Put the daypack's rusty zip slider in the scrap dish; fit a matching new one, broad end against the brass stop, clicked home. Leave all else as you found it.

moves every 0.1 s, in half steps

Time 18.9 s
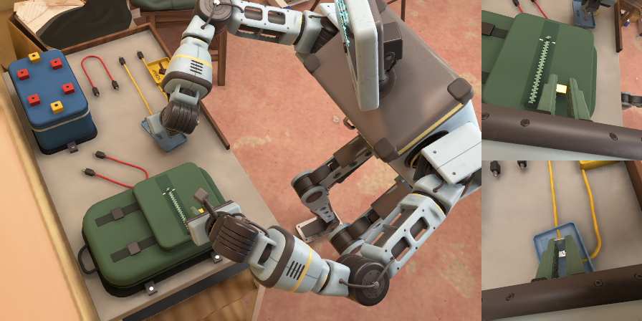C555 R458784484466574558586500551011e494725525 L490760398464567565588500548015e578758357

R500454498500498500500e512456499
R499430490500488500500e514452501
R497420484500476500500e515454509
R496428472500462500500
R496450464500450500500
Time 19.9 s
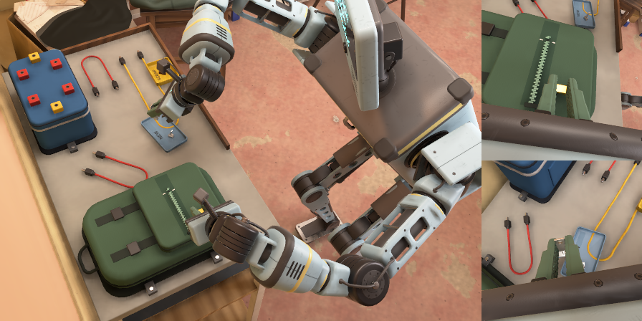C555 R457757468435574519527500596011e499710533 L490760398464567565588500548015e578759357

R499470456498444500500e494522532
R501472458500444500500e494526536
R501474458500442500500e492534532
R503476458500442500500
R503482458500444500500
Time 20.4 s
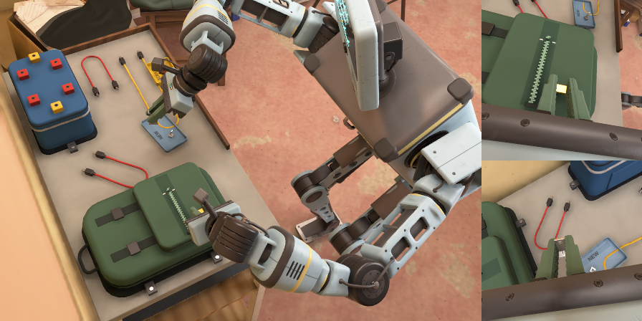C555 R457750457436575483474500597011e497716542 L490760398464567565588500548015e578759357

R505484456500444502500
R507488458498444500500
R507492458498442500500
R507496460500442500500
R509500460500444502500
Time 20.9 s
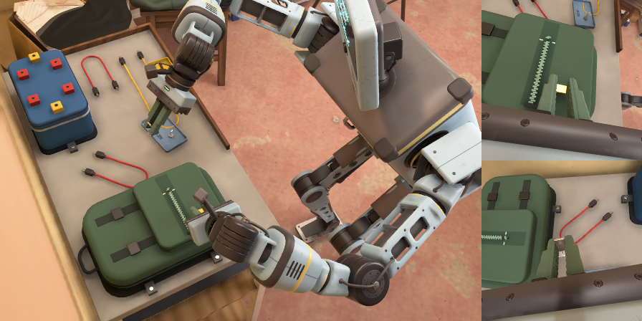C555 R459748445453575452429500570011e497721546 L490760398464567565588500548015e578758357

R511502461500444500500e496514500
R509502460500444500500
R510502463500442500500
R510504463500442502500
R510502465498444502500
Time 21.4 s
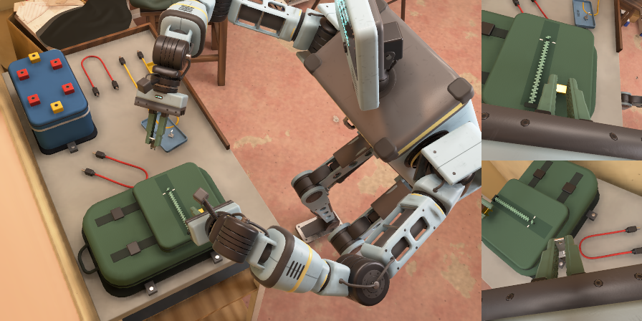C555 R462749435484575435403500524011e495726542 L490760398464567565588500548015e578758357

R512502465500444500500
R512504467500444500500
R512504467500442502500
R512506467500444502500
R514512465500446500500
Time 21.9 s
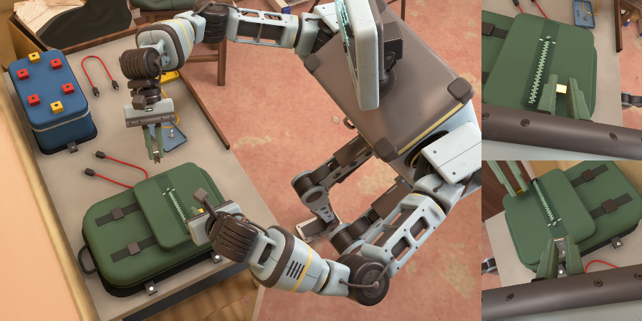C555 R465750426519574436404500472011e492732526 L490760398464567565588500548015e578758357

R514522465500450500500
R514532469500466502500
R512536475500482502500
R507524486
hold
